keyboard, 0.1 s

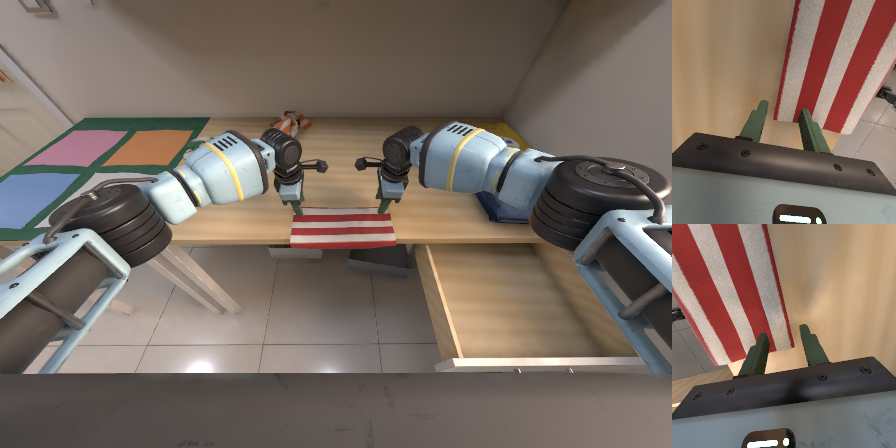R 135 488 470, -8 99 12, -1 -12 99, 43. L -108 491 463, 7 99 11, 0 11 -99, 44. Base. Head 0 52. Camera 1305, 0 78 62, 100 0 0

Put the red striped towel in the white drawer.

R> w6 L> d1 w5
